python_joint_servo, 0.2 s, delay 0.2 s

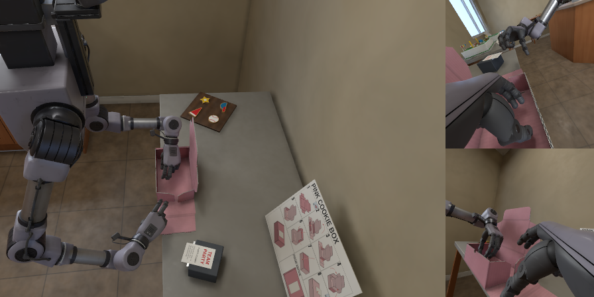R joints -33 17 84 -53 60 75, 248 -173 115, 23 76 -60, 70 30 65, 86, tips 15 -5 124, 25 95 125, 5 98 125, -11 40 66, -27 38 60. L joints -1 -1 82 -139 94 96, 306 48 64, -28 -8 -96, -5 100 -7, 42, tips 15 -18 124, 23 -75 125, 5 -75 125, -11 -40 67, -27 -38 60. Torso joints 579. Base. Camera 266 -819 1252, 22 61 -76, 97 -24 8
right.servo_j([-0.583, 0.291, 1.468, -0.918, 1.046, 1.313])
right.gripper.move(0.086)
right.move_thumb(0.015, -0.005, 0.124)
right.move_index(0.025, 0.095, 0.125)
right.move_middle(0.005, 0.098, 0.125)
right.move_ring(-0.011, 0.040, 0.066)
right.move_little(-0.027, 0.038, 0.060)
left.servo_j([-0.021, -0.019, 1.436, -2.434, 1.648, 1.680])
left.gripper.move(0.042)
left.move_thumb(0.015, -0.018, 0.124)
left.move_index(0.023, -0.075, 0.125)
left.move_middle(0.005, -0.075, 0.125)
left.move_ring(-0.011, -0.040, 0.067)
left.move_little(-0.027, -0.038, 0.060)
torso.move(0.579)
base.move(0.000, 0.000, 0.000)

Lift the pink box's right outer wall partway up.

right.servo_j([-0.636, 0.355, 1.501, -0.899, 1.021, 1.036])
right.gripper.move(0.063)
right.move_thumb(0.015, 0.005, 0.124)
right.move_index(0.024, 0.085, 0.126)
right.move_middle(0.005, 0.080, 0.126)
right.move_ring(-0.011, 0.040, 0.067)
left.servo_j([-0.046, -0.014, 1.327, -2.432, 1.543, 1.589])
left.move_little(-0.027, -0.038, 0.059)
